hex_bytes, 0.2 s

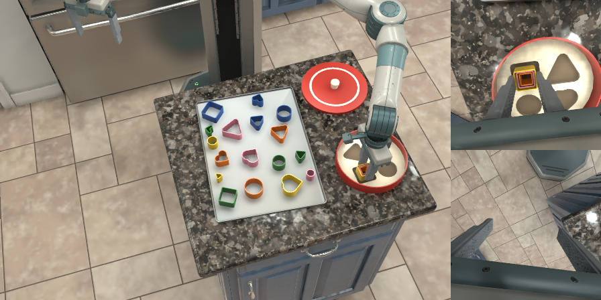R -478 1246 1242, 0 100 0, 94 0 -33, 128. L 346 1444 828, 0 100 0, -27 0 96, 40. Base. Camera 1481, -5 84 53, 100 6 0

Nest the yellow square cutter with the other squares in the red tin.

800800800800800800000800805816800800800BA7800800800
